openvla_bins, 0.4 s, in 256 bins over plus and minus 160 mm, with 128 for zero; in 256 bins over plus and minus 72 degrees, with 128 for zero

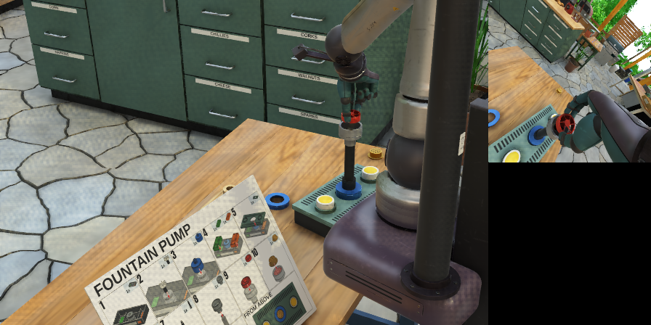R 235 -111 1665, 6 86 51, 37 -50 78, 34, tips 15 21 124, 24 70 125, 7 71 125, -9 36 63, -20 38 57. Base. Camera 1017, -4 -86 -50

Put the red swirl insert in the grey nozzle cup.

128 136 134 128 128 128 52 128 128 128 128 128 128 128 128 128 128 128 128 128 128 128 128 128 128
